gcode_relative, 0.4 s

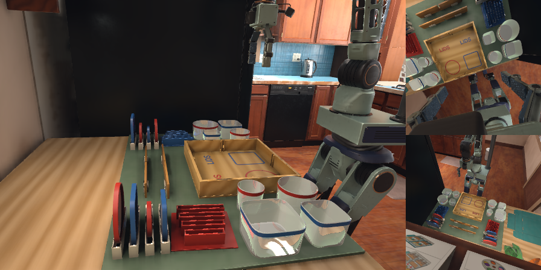R 430 34 355, 0 0 -100, 0 -100 0, 138. Base. Camera 731 922 408, -13 -94 -32, -99 12 4

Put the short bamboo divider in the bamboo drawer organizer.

M100 (base) 48.4 58.0 2.8
